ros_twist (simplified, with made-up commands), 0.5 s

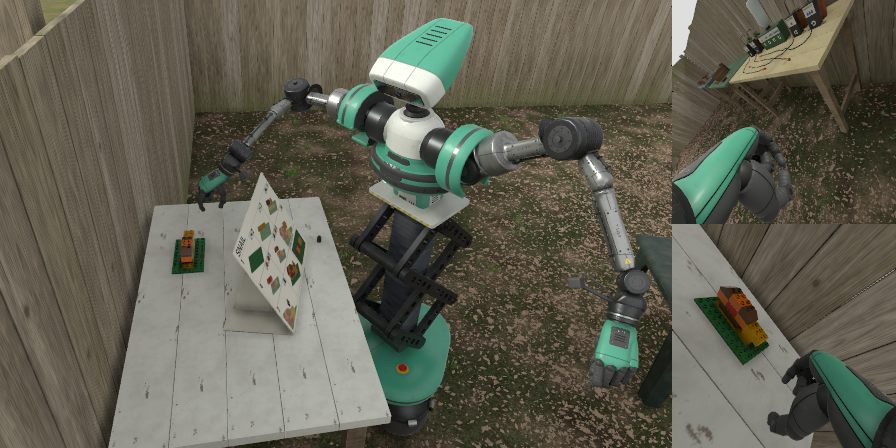R 490 -469 85, -1 -12 -99, 97 -25 2, 28, tips 15 17 124, 15 76 125, 6 44 74, -10 40 66, -22 39 60. L 255 734 174, -1 0 -100, -90 -43 1, 0, tips 17 -37 106, 18 -57 108, 6 -43 74, -10 -40 66, -21 -39 59. Base. Camera 1157 872 1001, -57 -61 -55, -75 65 5

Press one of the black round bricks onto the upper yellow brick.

right_twist: {linear: {x: -0.182, y: 0.149, z: 0.026}, angular: {x: -0.24, y: -0.01, z: 1.02}}
right_gripper: {position: 0.020}
right_thumb: {thumb_x: 0.000, thumb_y: 0.001, thumb_z: 0.000}
right_index: {index_x: 0.000, index_y: -0.009, index_z: 0.000}
right_middle: {middle_x: 0.000, middle_y: 0.000, middle_z: 0.002}
right_ring: {ring_x: 0.000, ring_y: 0.000, ring_z: 0.000}
right_little: {little_x: 0.002, little_y: 0.000, little_z: 0.000}
left_twist: {linear: {x: 0.000, y: 0.000, z: 0.000}, angular: {x: 0.00, y: 0.00, z: 0.00}}
left_gripper: {position: 0.000}
left_thumb: {thumb_x: 0.000, thumb_y: 0.000, thumb_z: 0.000}
left_index: {index_x: 0.000, index_y: 0.000, index_z: 0.000}
left_middle: {middle_x: 0.000, middle_y: 0.000, middle_z: 0.000}
left_ring: {ring_x: 0.000, ring_y: 0.000, ring_z: 0.000}
left_little: {little_x: 0.000, little_y: 0.000, little_z: 0.000}
cmd_vel: {linear: {x: 0.000, y: 0.000}, angular: {z: 0.000}}
